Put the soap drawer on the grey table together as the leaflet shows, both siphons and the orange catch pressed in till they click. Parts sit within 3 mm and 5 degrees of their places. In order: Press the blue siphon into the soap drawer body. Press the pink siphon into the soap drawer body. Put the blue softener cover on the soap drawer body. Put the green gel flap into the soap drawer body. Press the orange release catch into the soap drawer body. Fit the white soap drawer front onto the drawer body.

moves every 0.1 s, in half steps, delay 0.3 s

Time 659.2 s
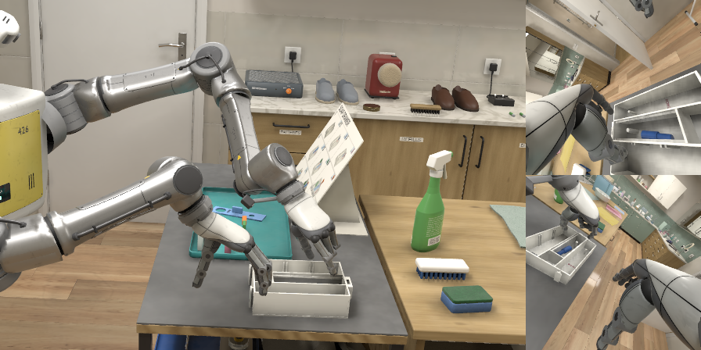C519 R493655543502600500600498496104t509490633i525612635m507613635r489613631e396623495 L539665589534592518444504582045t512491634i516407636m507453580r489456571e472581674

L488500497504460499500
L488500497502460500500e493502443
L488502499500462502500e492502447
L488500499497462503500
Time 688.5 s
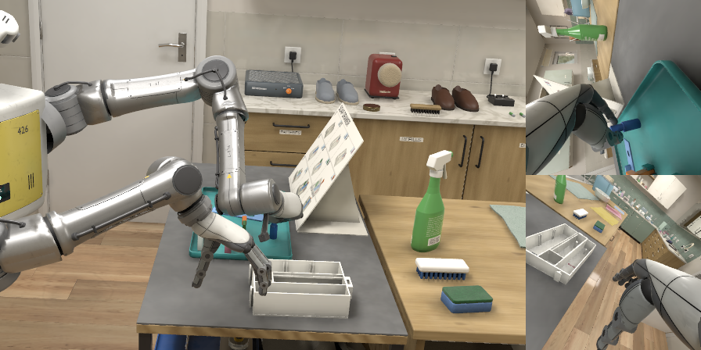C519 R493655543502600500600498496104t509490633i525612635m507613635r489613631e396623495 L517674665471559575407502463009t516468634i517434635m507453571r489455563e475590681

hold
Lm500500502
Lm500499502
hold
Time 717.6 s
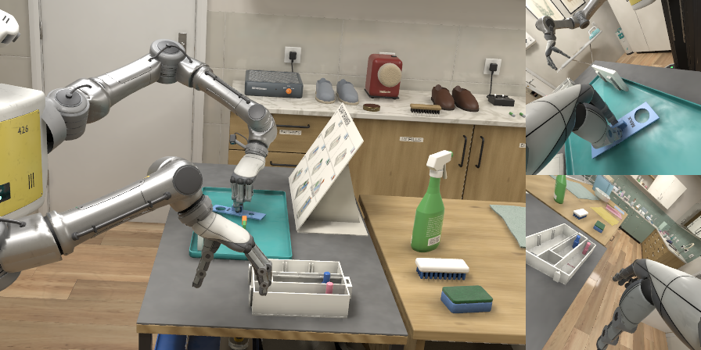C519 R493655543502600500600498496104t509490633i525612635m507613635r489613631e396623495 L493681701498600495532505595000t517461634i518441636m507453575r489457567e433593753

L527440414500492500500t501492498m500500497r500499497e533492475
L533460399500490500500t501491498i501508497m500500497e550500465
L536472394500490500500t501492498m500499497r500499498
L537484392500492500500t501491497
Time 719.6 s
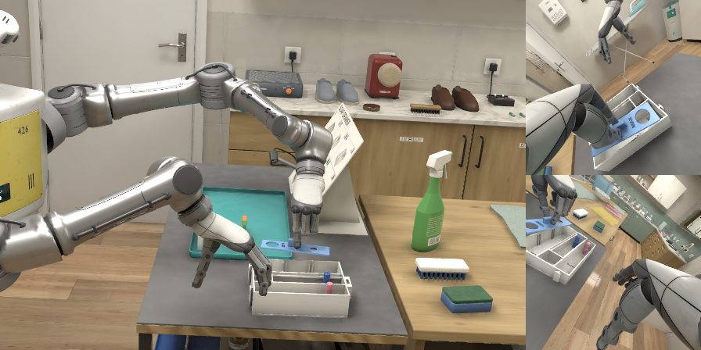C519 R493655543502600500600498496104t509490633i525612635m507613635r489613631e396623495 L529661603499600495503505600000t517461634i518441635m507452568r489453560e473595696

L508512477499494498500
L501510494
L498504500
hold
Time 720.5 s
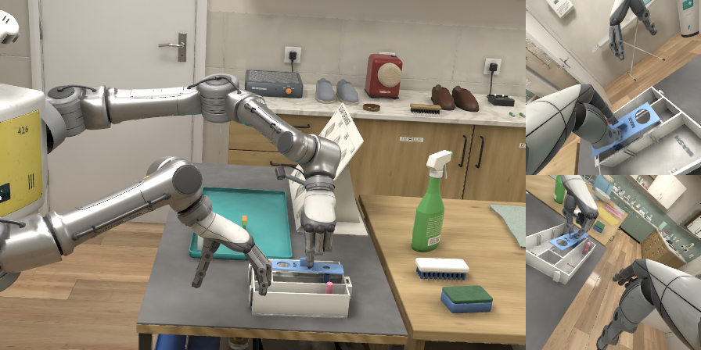C519 R493655543502600500600498496104t509490633i525612635m507613635r489613631e396623495 L534664589500600495497505600000t517461634i518441635m507452568r489453560e477600680

hold
hold
hold
L498500501502496499500
L498502500502494499500e499492487
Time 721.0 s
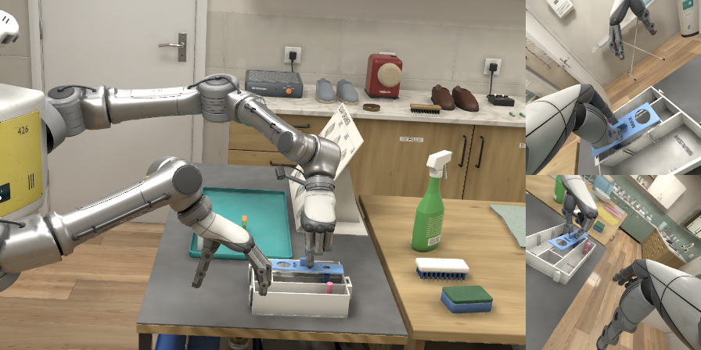C519 R493655543502600500600498496104t509490633i525612635m507613635r489613631e396623495 L534664589500600494497506600000t517461634i518441635m507452568r489453560e477600680

L500502500502492499500e499490485
L500502500502492499500
L498508501502494499500
L498510500
L498514501
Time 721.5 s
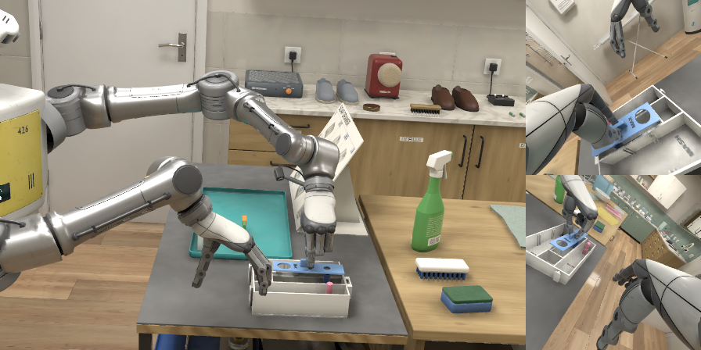C519 R493655543502600500600498496104t509490633i525612635m507613635r489613631e396623495 L534665589501600496493504600000t517461634i518441635m507452568r489453560e476597680

L498514501
L496512501
L496510499
L498508500
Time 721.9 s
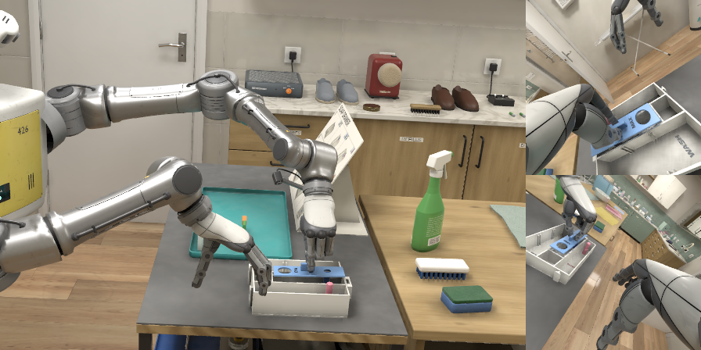C519 R493655543502600500600498496104t509490633i525612635m507613635r489613631e396623495 L534667589501600497490503599000t517461634i518441635m507452568r489453560e476598679

L498506501
L498506501
L498508501
L498510501t503493498
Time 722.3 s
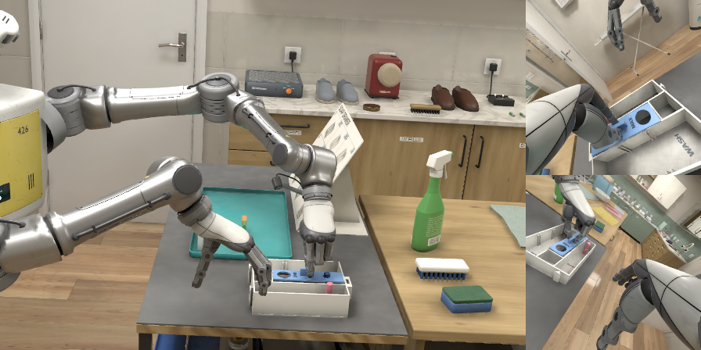C519 R493655543502600500600498496104t509490633i525612635m507613635r489613631e396623495 L534670589501600497490503599000t517461634i518441636m507452568r489453560e477599679

Lt503493498
Lt503494499
Lt503495499
Lt503493498
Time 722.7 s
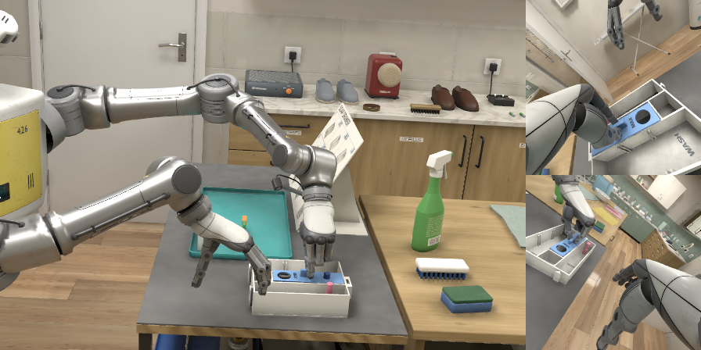C519 R492655543502600500600498496104t509490633i525612635m507613635r489613631e396623495 L534671589502600497490503599000t517460633i518440636m507452568r489453560e477600679

Lt503493498
Lt501496499i500505499
Lt500501500i500501500
Li500499500
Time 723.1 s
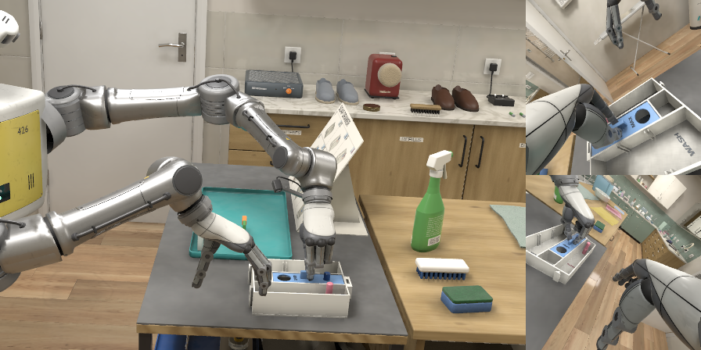C519 R492655543502600500600498496104t509490633i525612635m507613635r489613631e396623495 L534672589501600497490503599000t517460634i518441636m507452568r489453560e477600679

Lt500501500
Lt500501500i500499500
Lt500502500i500499500
Lt499505500i500496500
Li499495499
Lt499505500i499495499
hold
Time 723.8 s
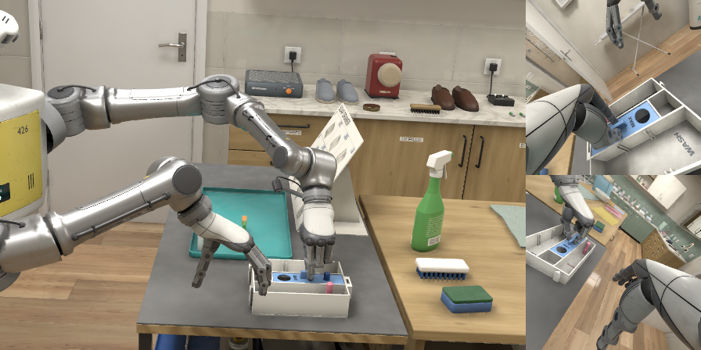C519 R492655543502600500600498496104t509490633i525612635m507613635r489613631e396623495 L534672589502600497490503599000t517462634i518439636m507452568r489453560e477600679

Li500500501
hold
hold
Lt500500501i499499500m500501512r500503511
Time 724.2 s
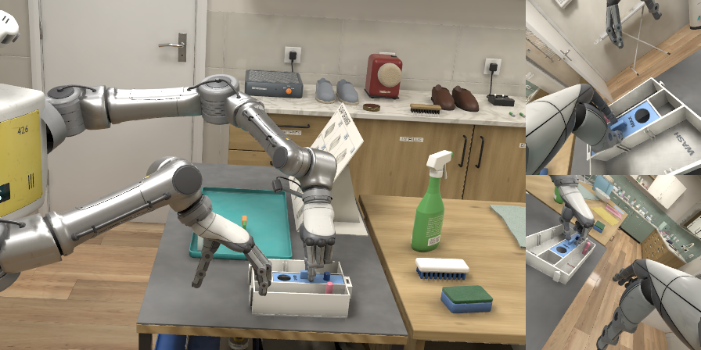C519 R493655543502600500600498496104t509490633i525612635m507613635r489613631e396623495 L534672589501600497490503599007t516466633i517434635m507452568r489453560e477600679

Lt500499501
L496492501t500504501i499494499r500502509
L496478501t498509501i499492500
L491458510t498513500i500490500
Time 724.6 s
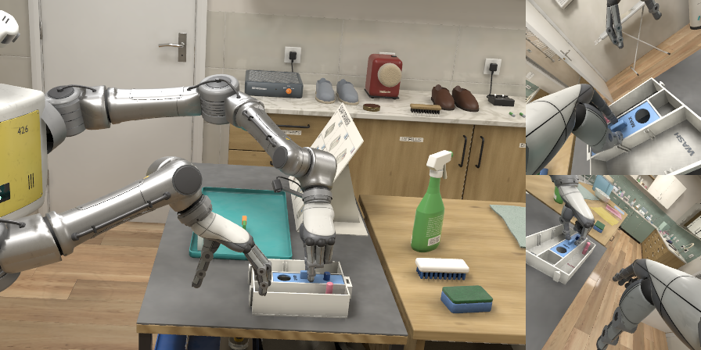C519 R492655543502600500600498496104t509490633i525612635m507613635r489613631e396623495 L534672589502600497490503599007t516467633i517434636m507453570r489454562e477600679

L481438528500502500500t498512500i500490500
L464438553t499506500e487456554
L451454576502502500500t500502500
L441476591501502502500
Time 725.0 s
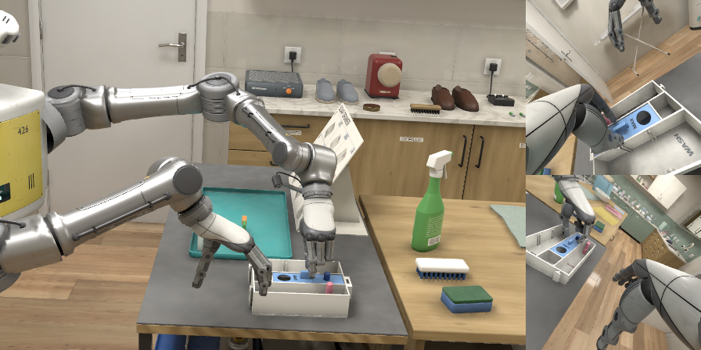C519 R493656543502600500600498496104t509490633i525612635m507613635r489613631e396623495 L534668590502600497490503599018t515474635i516426636m507453580r489456571e476598681

L440490595501504502500
L440496596
L440498595e462488588
L438500594501502502500e457488584
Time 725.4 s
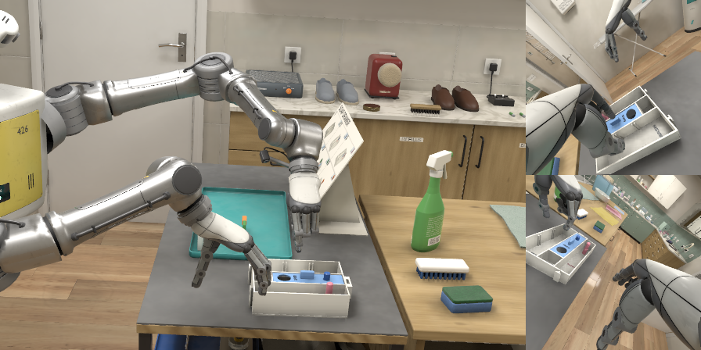C519 R492655543502600500600498496104t509490633i525612635m507613635r489613631e396623495 L525659603502600497492503600027t514480634i516420635m507453580r489456571e472589697

L438500596501504502500e454492581
L440500595e450496578
L440504593501504502500e450500572
L445510583
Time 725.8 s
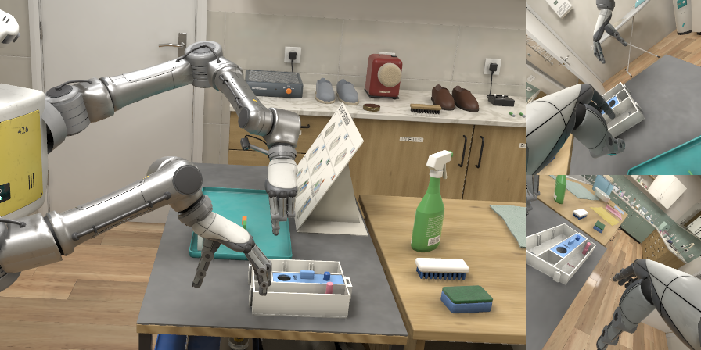C519 R493655543502600500600498496104t509490633i525612635m507613635r489613631e396623495 L513658623502600498493502600027t514480634i516420635m507453580r489456571e463585718

L454516569
L468520548501502502500
L482520522
L492516506
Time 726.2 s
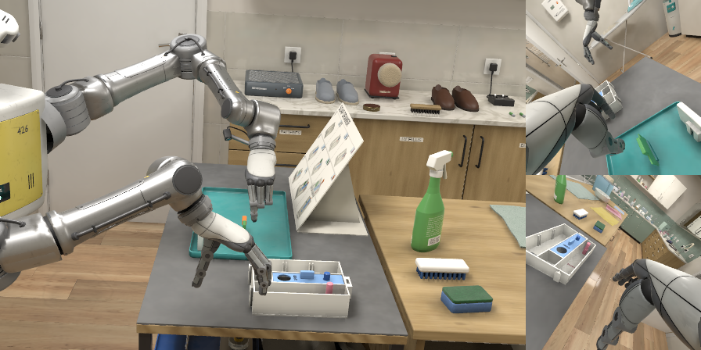C519 R493655543502600500600498496104t509490633i525612635m507613635r489613631e396623495 L502659642502600498496502600027t514480634i516420635m507453580r489456571e451585735

hold
hold
hold
hold
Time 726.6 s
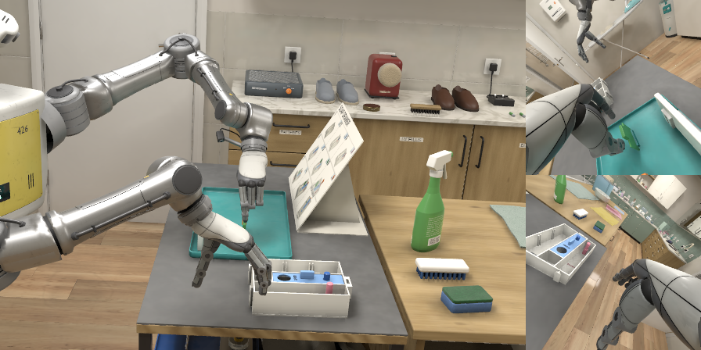C519 R493655543502600500600498496104t509490633i525612635m507613635r489613631e396623495 L497664648501600498496502600027t514480634i516420635m507453580r489456571e447586739

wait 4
L497498497
hold
hold
hold
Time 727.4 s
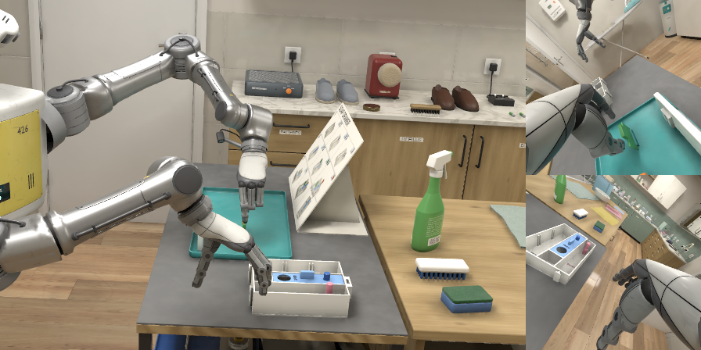C519 R493655543502600500600498496104t509490633i525612635m507613635r489613631e396623495 L497664648500600498496502600027t514480634i516420635m507453580r489456571e447586739

L497506497500504500500t501495500i500503500
L497516495500506500500t501493500i500505500
L499526498
L498526500500502500500t501495500i500505500
L498520500t501496500i500505500
